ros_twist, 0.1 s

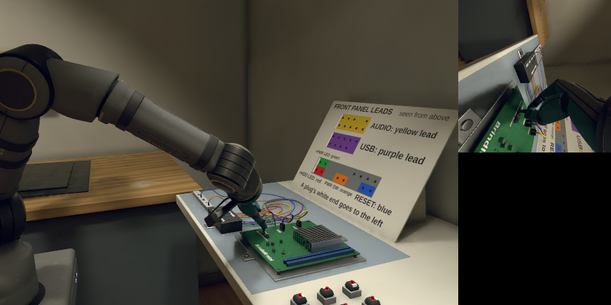R 549 -34 821, 55 3 -83, 11 99 11, 0, tips 12 31 105, 14 45 105, 5 37 57. Base. Camera 256 -660 1108, 33 92 -20, 94 -34 -2

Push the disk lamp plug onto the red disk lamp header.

twist: {linear: {x: 0.000, y: 0.000, z: -0.008}, angular: {x: -0.01, y: 0.10, z: 0.04}}
gripper: {position: 0.000}
thumb: {thumb_x: 0.000, thumb_y: 0.000, thumb_z: 0.000}
index: {index_x: 0.000, index_y: 0.000, index_z: 0.000}
middle: {middle_x: 0.000, middle_y: 0.000, middle_z: 0.000}
cmd_vel: {linear: {x: 0.000, y: 0.000}, angular: {z: 0.00}}
